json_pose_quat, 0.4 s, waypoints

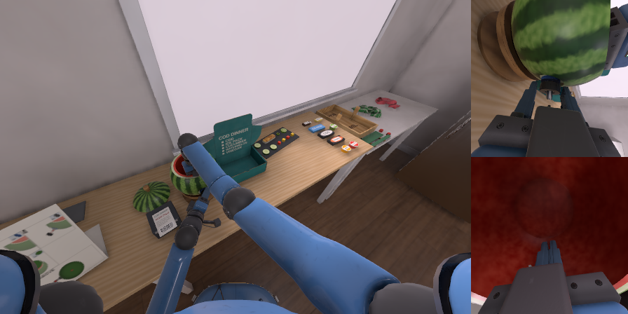R 568 183 156, -6 -3 -100, 50 -87 0, 4. L 493 141 140, 94 -11 -33, 25 -44 86, 48. Base. Camera 111 1 782, 70 0 -72, 0 -100 0
{"right": {"position": [0.568, 0.183, 0.156], "rotation": [0.007, 0.966, 0.257, -0.035], "gripper": 0.004}, "left": {"position": [0.493, 0.141, 0.140], "rotation": [0.343, 0.708, 0.405, 0.466], "gripper": 0.048}, "base": [0.000, 0.000, 0.000]}

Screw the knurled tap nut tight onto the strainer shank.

{"right": {"position": [0.567, 0.183, 0.157], "rotation": [0.008, 0.966, 0.257, -0.036], "gripper": 0.007}, "left": {"position": [0.496, 0.143, 0.139], "rotation": [0.241, 0.587, 0.472, 0.612]}}
